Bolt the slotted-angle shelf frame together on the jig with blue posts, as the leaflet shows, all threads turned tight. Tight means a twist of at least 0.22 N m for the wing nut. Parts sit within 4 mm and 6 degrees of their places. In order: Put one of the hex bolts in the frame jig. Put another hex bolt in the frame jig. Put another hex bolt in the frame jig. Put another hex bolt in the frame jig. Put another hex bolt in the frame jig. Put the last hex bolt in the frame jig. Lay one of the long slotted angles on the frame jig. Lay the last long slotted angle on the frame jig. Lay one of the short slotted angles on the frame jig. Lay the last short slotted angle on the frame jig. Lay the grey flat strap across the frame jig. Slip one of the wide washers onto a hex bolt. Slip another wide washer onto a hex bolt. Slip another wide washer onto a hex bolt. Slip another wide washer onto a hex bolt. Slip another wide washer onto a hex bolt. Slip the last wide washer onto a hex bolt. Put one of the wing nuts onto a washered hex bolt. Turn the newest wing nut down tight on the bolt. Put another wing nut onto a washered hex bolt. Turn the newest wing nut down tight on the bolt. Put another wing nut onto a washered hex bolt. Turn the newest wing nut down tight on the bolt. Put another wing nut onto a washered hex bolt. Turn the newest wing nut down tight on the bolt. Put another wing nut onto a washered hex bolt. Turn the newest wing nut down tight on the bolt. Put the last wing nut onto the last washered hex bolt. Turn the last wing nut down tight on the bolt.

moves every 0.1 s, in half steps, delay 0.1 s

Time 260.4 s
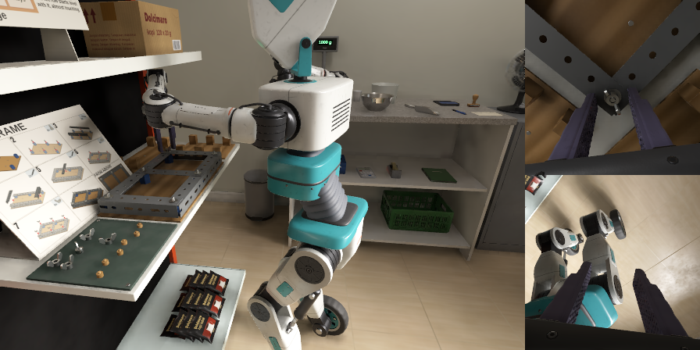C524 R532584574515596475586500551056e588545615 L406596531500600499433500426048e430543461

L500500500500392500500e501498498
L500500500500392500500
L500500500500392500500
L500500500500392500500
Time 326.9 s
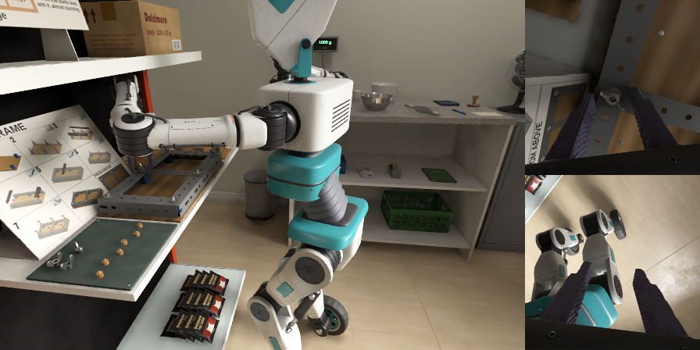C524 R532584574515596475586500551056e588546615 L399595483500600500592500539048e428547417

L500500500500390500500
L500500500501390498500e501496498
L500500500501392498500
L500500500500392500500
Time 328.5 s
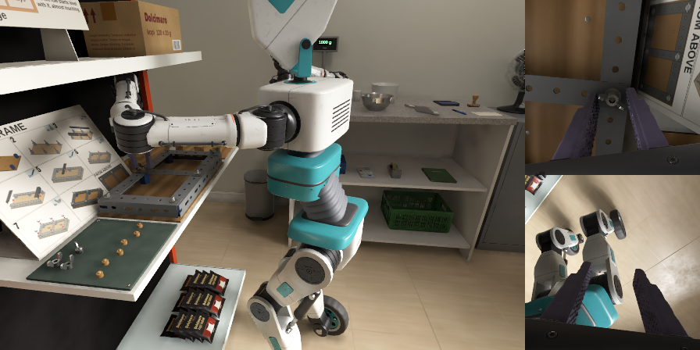C524 R532584574515596475586500551056e588546615 L399595483500600500401500490027e428545417

L500500500500500500493
L500500500500500500493
L500500500500502500483
hold
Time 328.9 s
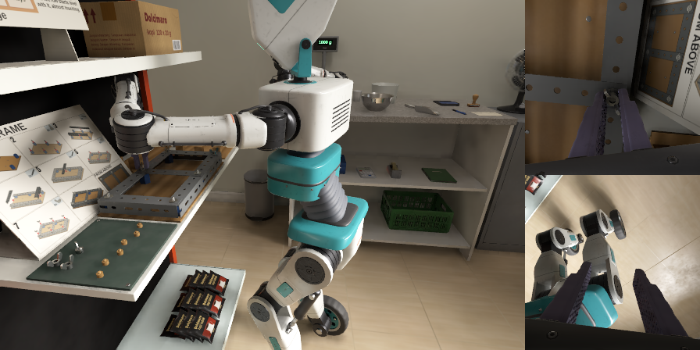C524 R532584574515596475586500551056e588546615 L399595483500600500401500489017e428545417

hold
hold
hold
L500500500500546500500
L500500500500590500500
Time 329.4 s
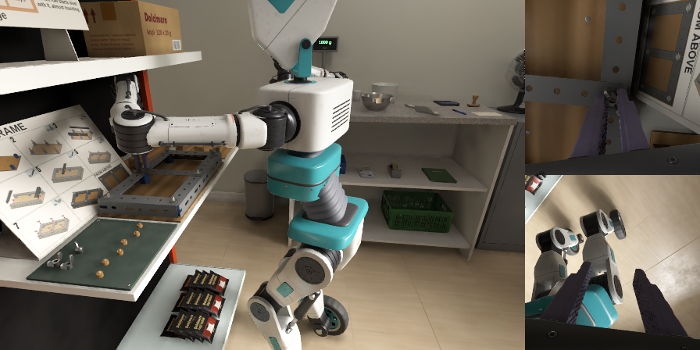C524 R532584574515596475586500551056e588546615 L399595483500600500400500490015e428545417

L500500500500606500500
L500500500500608500500
L500500500500608500500e501496498
L502500501500608500500
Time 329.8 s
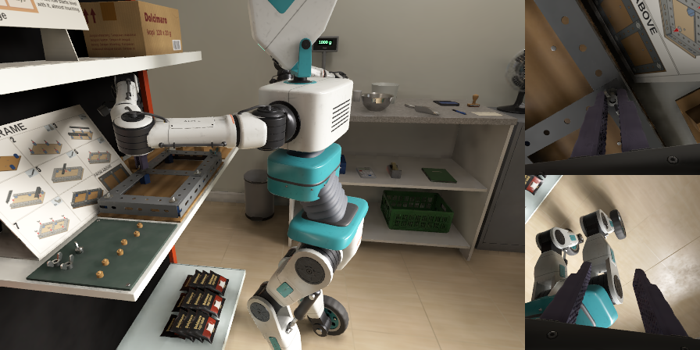C524 R532584574515596475586500551056e588546615 L399595483500600500419500559015e428547417

L503500499500608500500
L503500499498610499500
L501500498498610499500
L501500498498608499500e501498498
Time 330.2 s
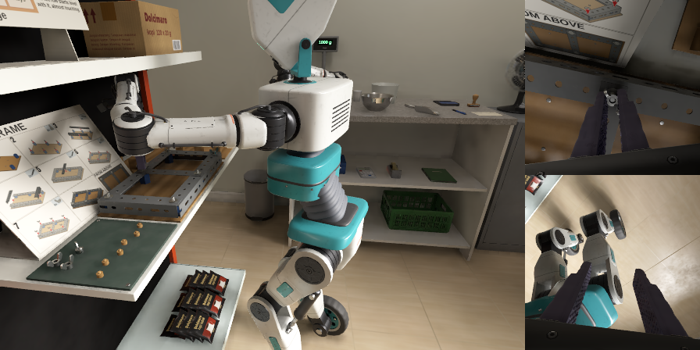C524 R532584574515596475586500551056e588546615 L399595484499600500488500599015e428547417

L501500498498608499500
L502500496498608499500
L502500496498608499500
L502500496500608500500e501496498
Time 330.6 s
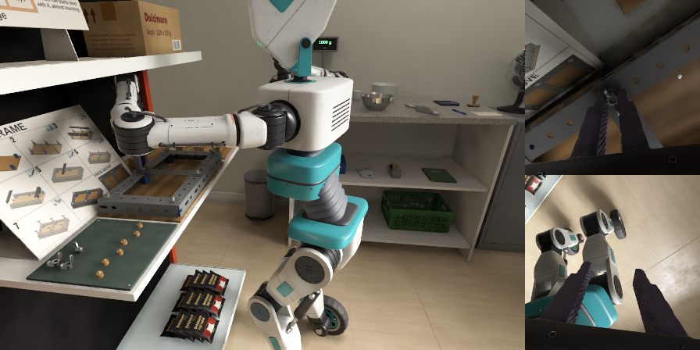C524 R532584575515596475586500551056e588545615 L399595484500600500564500577015e428547417

L502500496498608499500
L500500496498608499500
L500500496498608499500
L500500496500608500500
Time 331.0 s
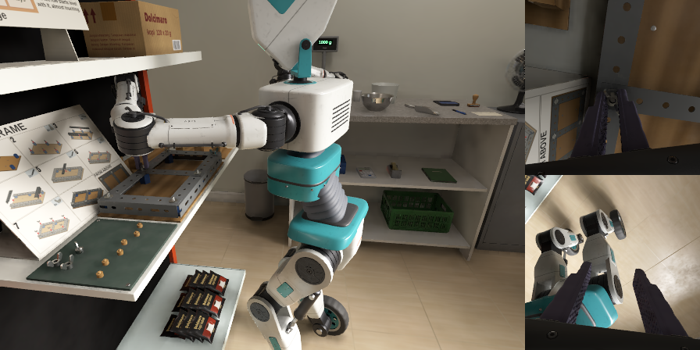C524 R532584575515596475586500551056e588546615 L399595484500600500600500506015e428547417

L500500496499608502500e500494500
L500500496499608502500
L499500497499608502500
L499500497498608499500
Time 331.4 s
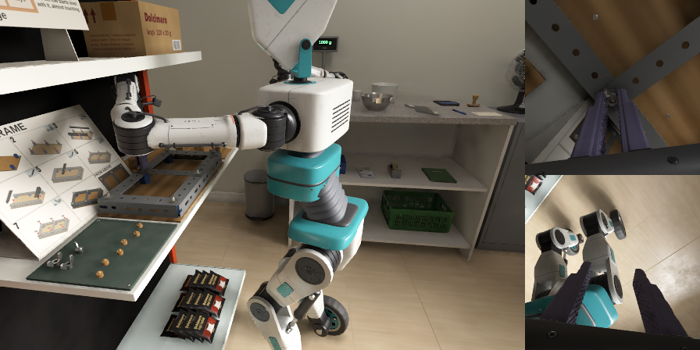C524 R532584575515596475586500551056e588546615 L399595484500600501573500432015e428547417

L497500496498608499500
L499500497499608502500e500494500
L499500497501608503500
L499500497500608500500
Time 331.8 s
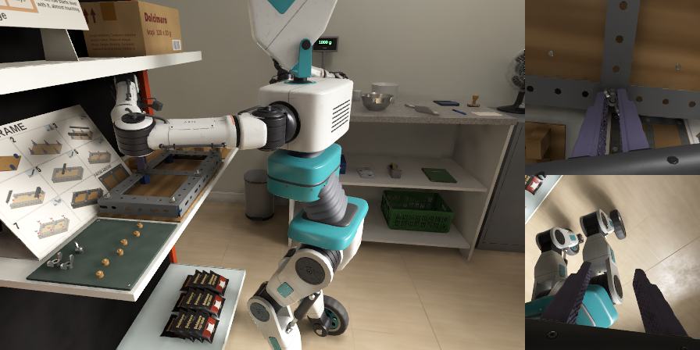C524 R532584575515596475586500551056e588546615 L399595484500600500501500400015e428547417

L498500499500608500500
L498500499500604500533
L498500499500574500500
L498500499500534500500
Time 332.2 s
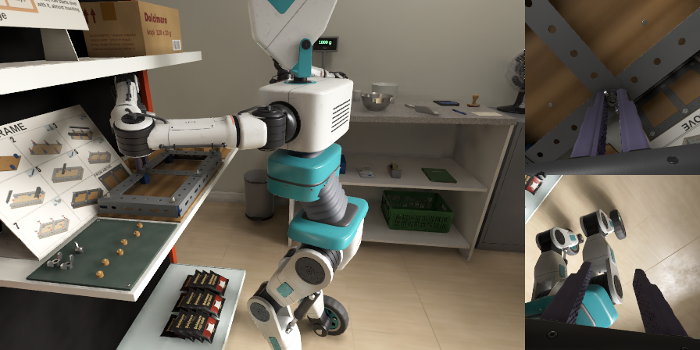C524 R532584574515596475586500551056e588546615 L399595483500600500429500430015e428548417

L498500499500474500500e501494498
L500500500500420500500
L500500500500396500500
L500500500500392500500
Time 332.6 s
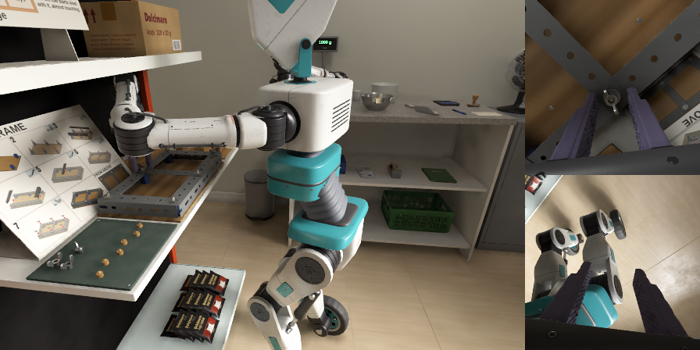C524 R532584574515596475586500551056e588546615 L399595483500600500439500421048e428547417

L500500500500392500500e500494500
L500500500500392500500
L500500500500392500500
L502502501498392499500
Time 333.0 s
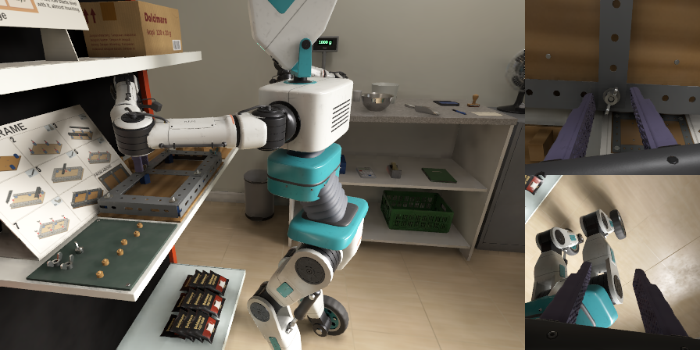C524 R532584574515596475586500551056e588546615 L399595483500600500515500401048e428547417

L500500500498392499500
L500500500500392500500e500494500
L500500500500392500500
L500500500500392500500
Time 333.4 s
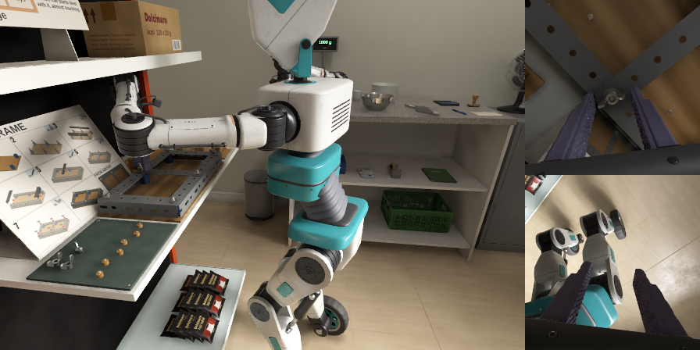C524 R532584575515596475586500550056e588546615 L399595483500600500582500443048e428547417

L500500500500392500500
L500500500500392500500e500496500
L500500500498392499500
L500500500500392500500
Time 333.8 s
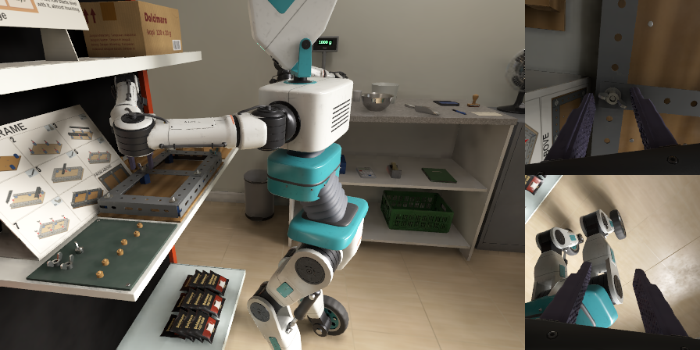C524 R532584574515596475586500551056e588546615 L399595483500600500598500521048e428547417

L500500500500392500500
L500500500500390500500e501498498
L502500501500392500500
L500500500500392500500
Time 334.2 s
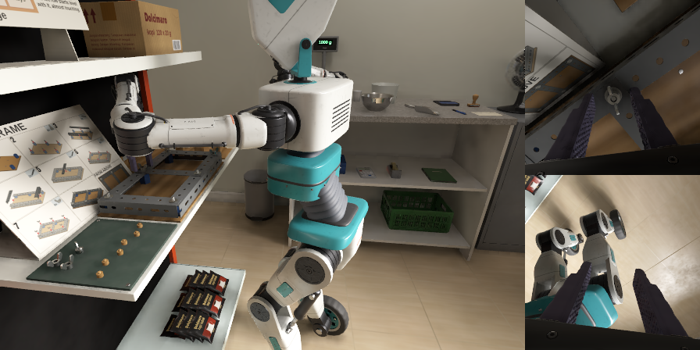C524 R532584574515596475586500551056e588546615 L399595483500600500552500586048e428547417

L500500500501392498500e500496500
L500500500501392498500
L500500500500392500500
L500500500500392500500
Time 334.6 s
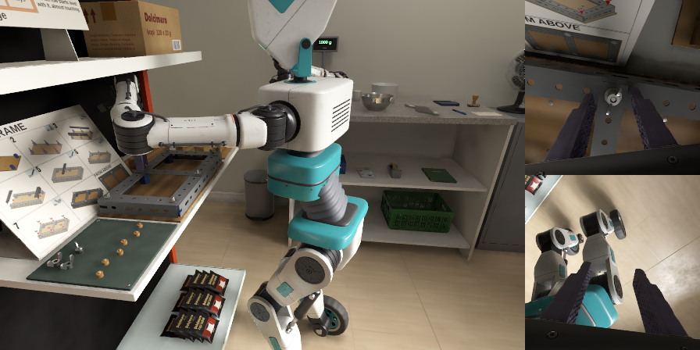C524 R532584574515596475586500551056e588546615 L399595483500600500473500596048e428546417

L500500500500392500500e501494498
L500500500500392500500
L500500500500392500500
L500500500500398500460
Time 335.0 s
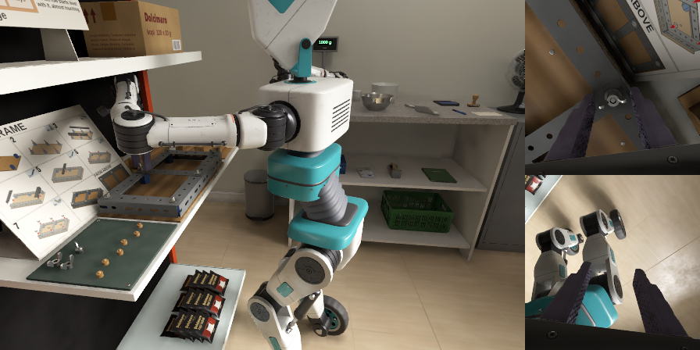C524 R532584574515596475586500551056e588546615 L399595483500600500412500547048e428546417

L500500500500426500460
L500500500500458500460
L500500500500482500460
L499500502500494500475
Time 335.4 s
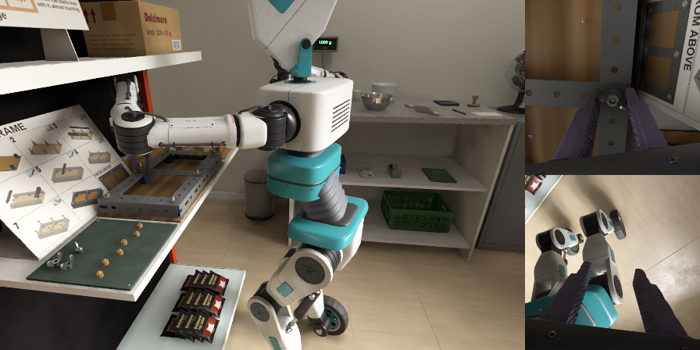C524 R532584574515596475586500551056e588546615 L399595483500600500400500492025e428546417

L499500502500500500500
hold
hold
hold
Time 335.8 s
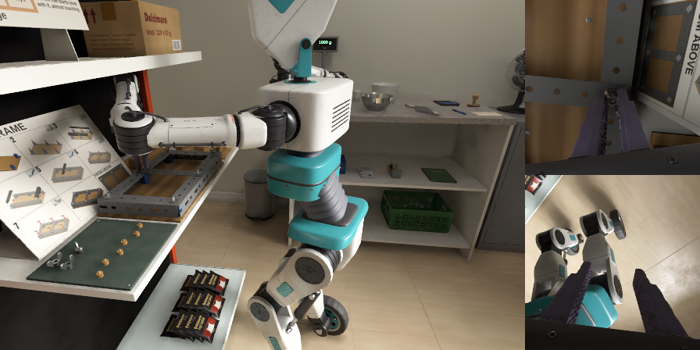C524 R532584574515596475586500551056e588546615 L399595483500600499401500490015e428546417

L499500502502546501500
L499500502502590501500e500494500
L499502502500608500500
L501502503500610500500
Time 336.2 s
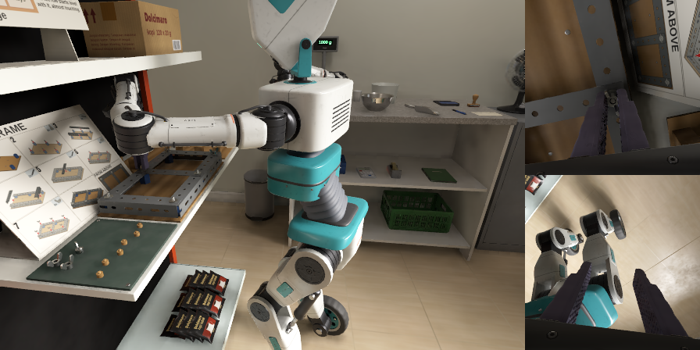C524 R532584574515596475586500551056e588546615 L399595483500600500405500532015e428546417

L502500501500608500500
L502500501501608498500
L502500501501608498500e500498500
L504500500501610498500
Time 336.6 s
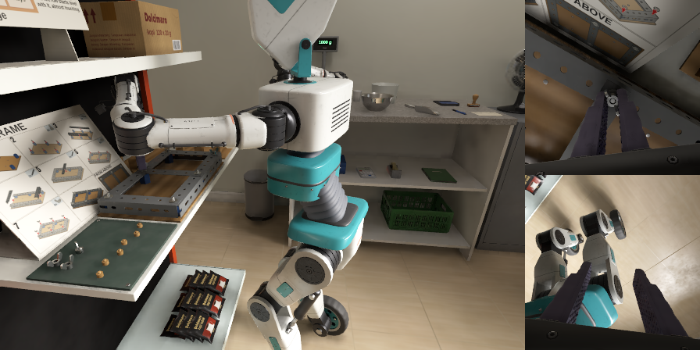C524 R532584574515596475586500550056e588546615 L398595483500600500458500591015e428547417

L504502500500610500500
L504502500498608499500
L504502497499608497500e500500500
L504502497499610497500
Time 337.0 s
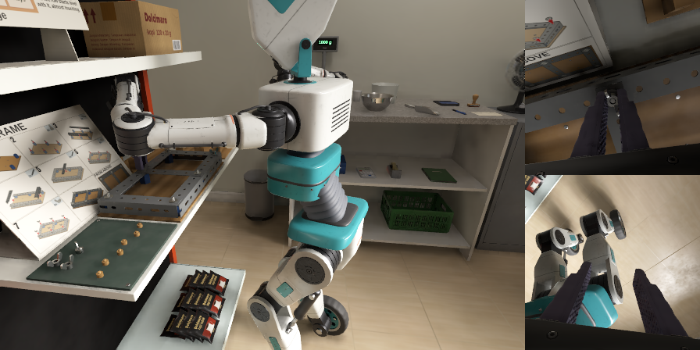C524 R532584575515596475586500551056e588546615 L398595484499600500537500593015e428547417

L504502497498608499500
L504502495498608499500
L503502495498608499500e501498498
L503502495498608499500
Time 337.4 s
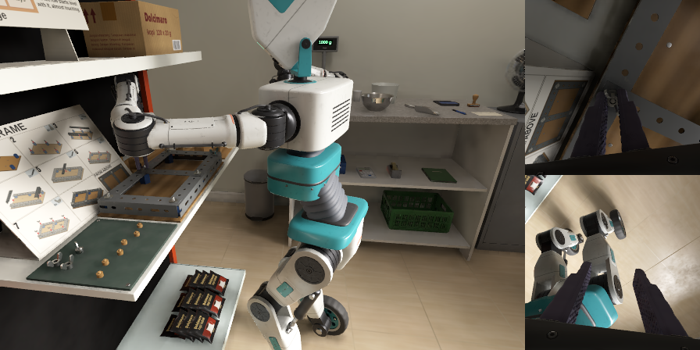C524 R532584575515596475586500551056e588546615 L399595484500600501593500536015e428547417

L501502494497608501500
L501502494497610501500
L501502494497610501500e501496498
L498502495497608501500
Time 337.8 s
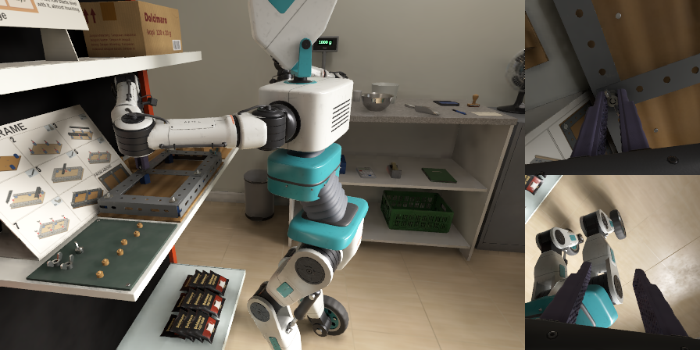C524 R532584575515596475586500550056e588546615 L399595484500600501590500456015e428547417

L498502495497608501500
L498502495497608501500
L497502496499608502500
L495502496500608500500e500498500
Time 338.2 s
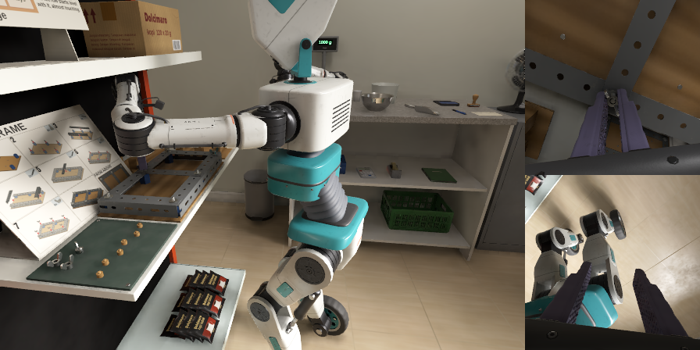C524 R532584575515596475586500551056e588546615 L399595484500600500530500405015e428547417

L495502496500608500500
L496502498499608502500
L496502498501608503500
L496502498501602503533e500494500
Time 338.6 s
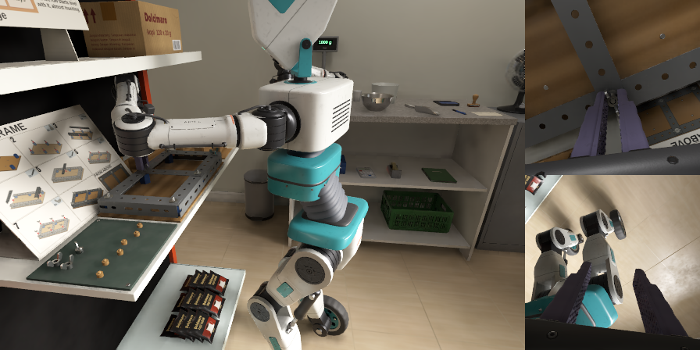C524 R532584574515596475586500551056e588546615 L399595483501600500451500413015e428547417

L496500500500574500500
L497500501500534500500
L497500501502472501500
L497502501501420503500
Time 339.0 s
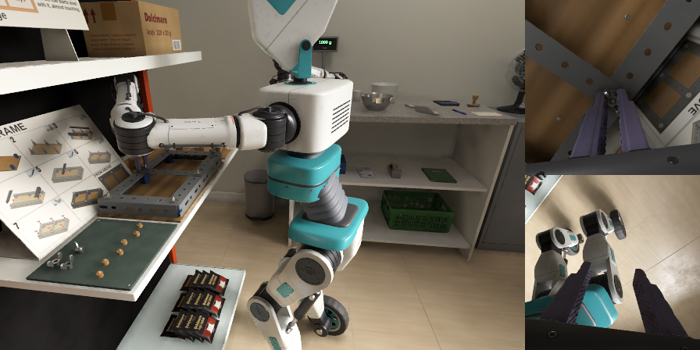C524 R532584574515596475586500551056e588546615 L399595483501600500421500439025e428547417

L500502500499396502500
L500500500500392500500
L501500498500392500500e500494500
L499500497500392500500
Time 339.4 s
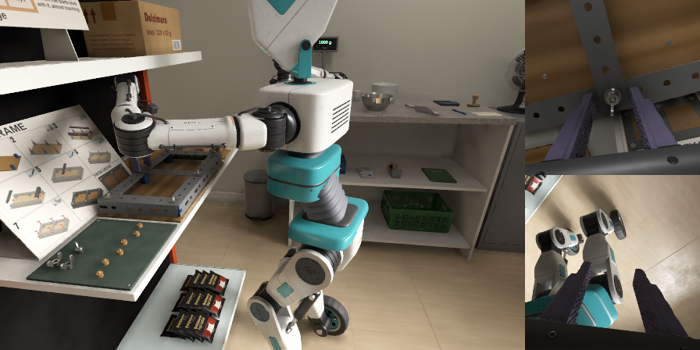C524 R532584574515596475586500551056e588546615 L399596483500600500485500401048e428548417

L500500500500392500500
L500500500500392500500
L500500500500392500500
L500500500500392500500e499494502
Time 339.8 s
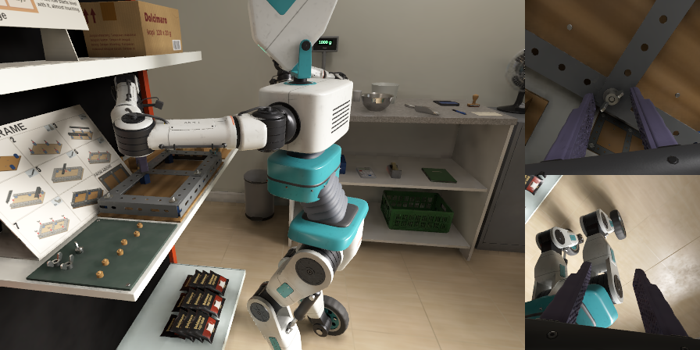C524 R532584574515596475586500551056e588547615 L399596483500600500561500421048e428547417

L500500500498392499500
L500500500500392500500
L500502500500392500500
L500500500500390500500
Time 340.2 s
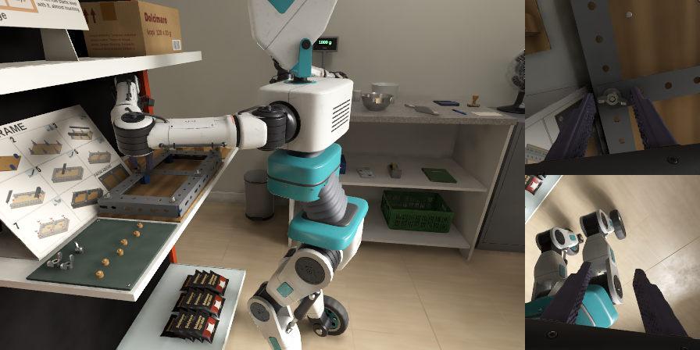C524 R532584575515596475586500551056e588546615 L399596483500600500600500490048e428547417

L500500500500390500500e501494498
L500500500500392500500
L500500500500392500500
L500500500501392498500
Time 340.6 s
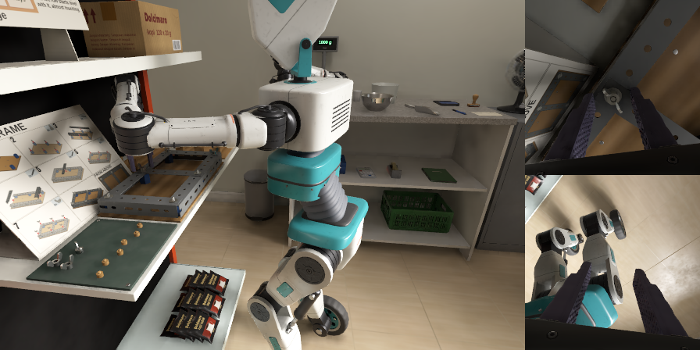C524 R532584574515596475586500551056e588546615 L399596483500600500575501566048e428546417

L500500500501392498500
L500500500500392500500e501494498
L500500500500392500500
L500500500500392500500
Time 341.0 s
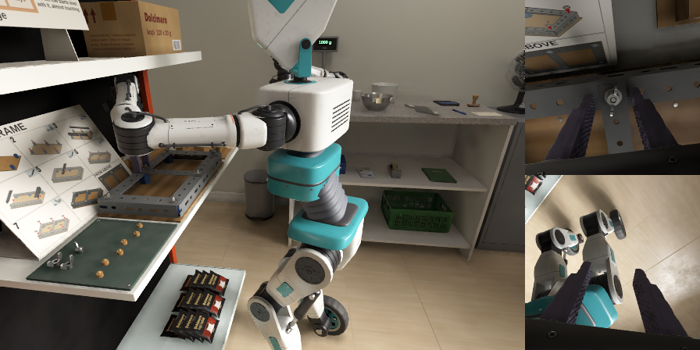C524 R532584574515596475586500551056e588546615 L399596483500600500503500600048e428547417

L500500500500392500500
L500500500500392500500
L502500501500392500500e501496498
L500500500500392500500
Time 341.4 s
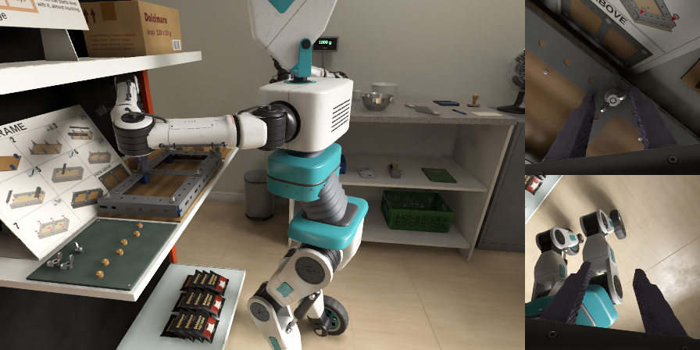C524 R532584574515596475586500551056e588546615 L399596483500600500430500571048e428547417

L500500500500392500500
L500500500500398500460
L500500500500426500460e501496498
L500500500500458500460
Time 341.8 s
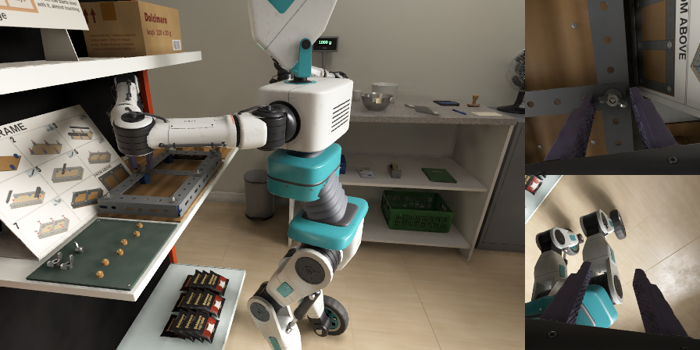C524 R532584574515596475586500551056e588546615 L399596483500600500400500503048e428547417

L500500500500482500500
L500500500500496500463
hold
hold
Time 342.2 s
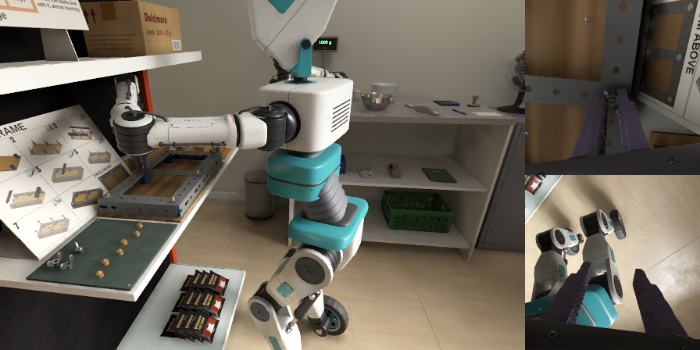C524 R532584574515596475586500551056e588546615 L399596483500600500401500490015e428546417

L500500500500500500500
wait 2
L500500500500546500500
L500500500500590500500
L500500500500606500500
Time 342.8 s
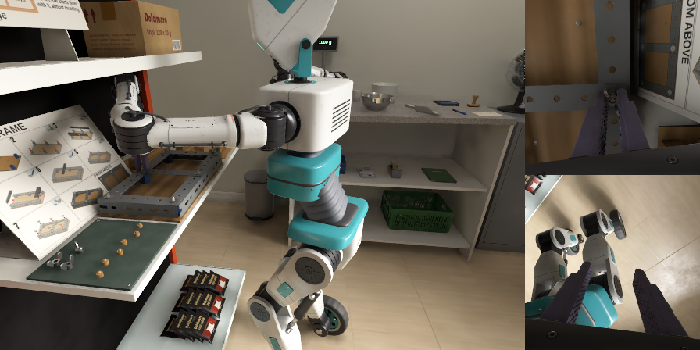C524 R532584574515596475586500551056e588546615 L399596483500600500401500513015e428546417

L500500500500608500500e501496498
L500500500500610500500
L500500500500608500500
L501500498500608500500
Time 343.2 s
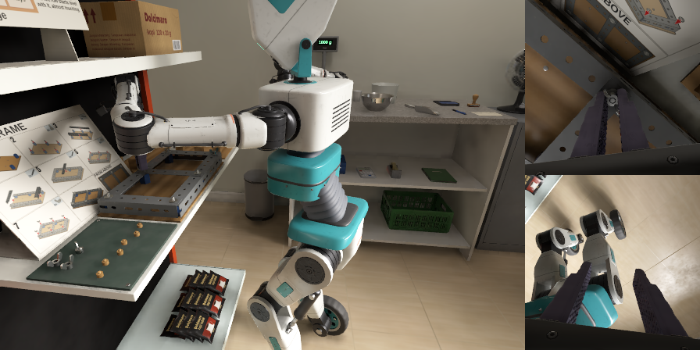C524 R532584574515596475586500551056e588546615 L399596483500600500441500581015e428546417

L501500498500608500500
L501500498498608499500e501498498
L501500498498608499500
L501500498498608499500
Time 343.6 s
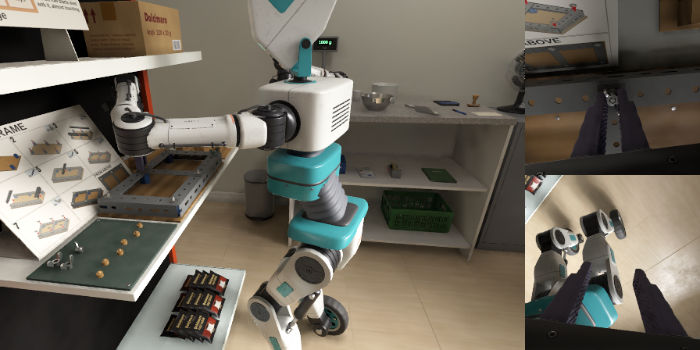C524 R532584575515596475586500550056e588546615 L399596484499600500518500598015e428547417

L501500498498608499500
L501500498498610499500e501498498
Re497504501 L502500496500610500500
L502500496500608500500e501498498
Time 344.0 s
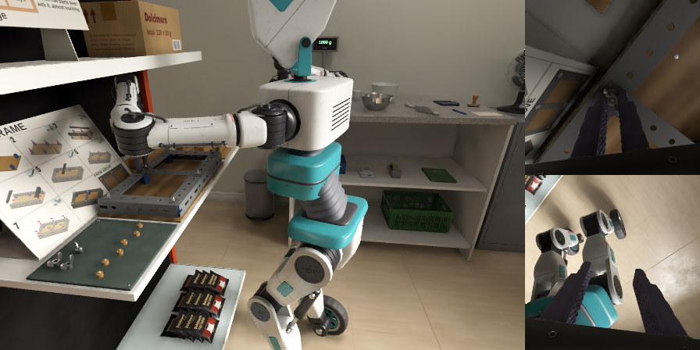C524 R532584575515596475586500550056e588545615 L399596484500600500584500554015e428547417

L502500496498608499500
L500500496497608501500
L500500496497608501500
L500500496498608499500e501498498
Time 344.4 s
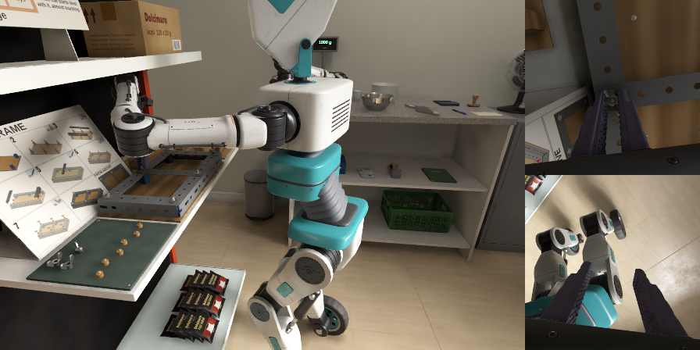C524 R532584575515596475586500550056e588546615 L399596484500600500597500476015e428547417

L500500496498608499500
L499500497499608502500
L499500497499608502500
L499500497500608500500e502498496
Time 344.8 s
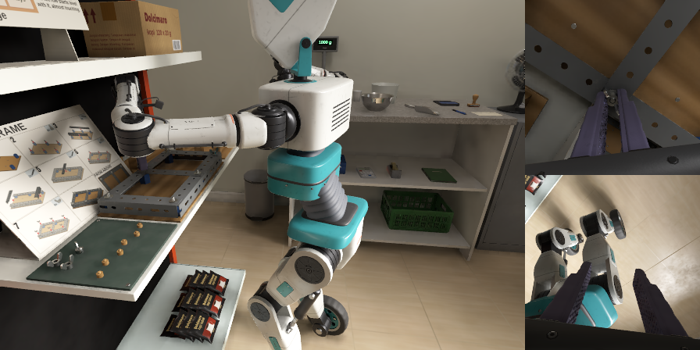C524 R532584574515596475586500551056e588546615 L399596484500600500549500413015e428547417

L499500497500608500500
L499500497499608502500
L499500497499608502500
L498500499500608500500e501498498
